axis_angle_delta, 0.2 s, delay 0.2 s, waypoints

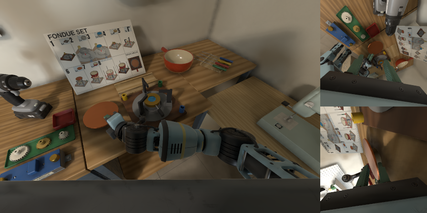R 449 215 43, 60 69 -41, -27 -31 -91, 26. L 409 504 333, 20 -42 -88, 92 -23 32, 58. Base. Camera 155 -1 494, 63 0 -77, -1 -100 0

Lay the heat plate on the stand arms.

right position: 0.0 -0.2 1.4; rotation: 0.78 -0.63 0.00 6.5; gripper: 2.6
left position: 0.1 0.0 0.1
base: 0.0 0.0 0.0
